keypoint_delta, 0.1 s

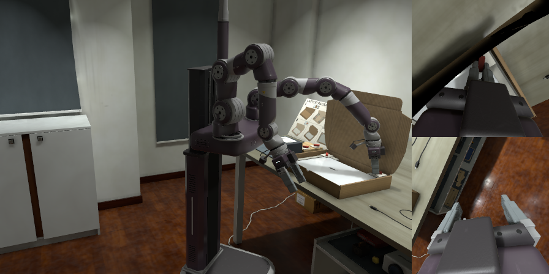R 339 503 1142, 48 83 -30, -53 -1 -85, 93. L 808 583 1487, 19 98 -8, -38 0 -92, 12. Base. Camera 662, 0 27 96, 100 -1 0

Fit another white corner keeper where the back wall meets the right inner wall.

R501500500 L499502501504501504500500496 B500500500
